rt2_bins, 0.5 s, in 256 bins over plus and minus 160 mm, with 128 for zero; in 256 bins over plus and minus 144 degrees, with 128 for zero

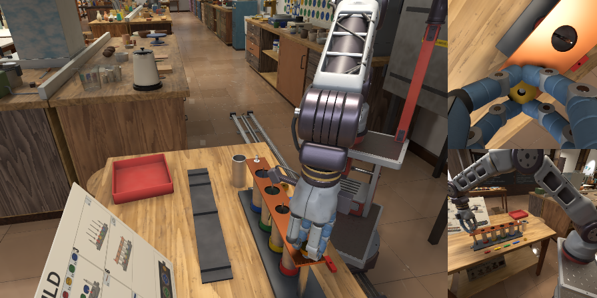R 941 119 155, 0 0 -100, -100 3 0, 0, tips 19 -6 145, 18 6 146, -18 5 145, -18 -7 146. Base. Camera 1343 219 572, -71 -51 -48, -57 82 -2

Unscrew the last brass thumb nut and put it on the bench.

0 128 128 132 128 128 128 255 128 128 128 128 128 128 128 128 128 128 128 128 128 128 128
